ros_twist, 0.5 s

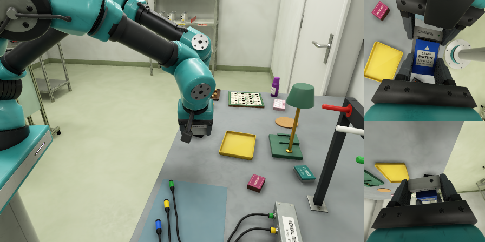R 716 -32 134, 6 39 -92, -99 14 -1, 65. L 726 40 150, -8 -57 -82, -99 13 0, 48. Camera 642 -685 513, 4 88 -48, 100 -6 -2

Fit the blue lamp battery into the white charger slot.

right_twist: {linear: {x: 0.000, y: 0.000, z: 0.000}, angular: {x: 0.00, y: 0.00, z: 0.00}}
right_gripper: {position: 0.055}
left_twist: {linear: {x: -0.003, y: -0.026, z: 0.000}, angular: {x: 0.00, y: 0.00, z: 0.00}}
left_gripper: {position: 0.038}
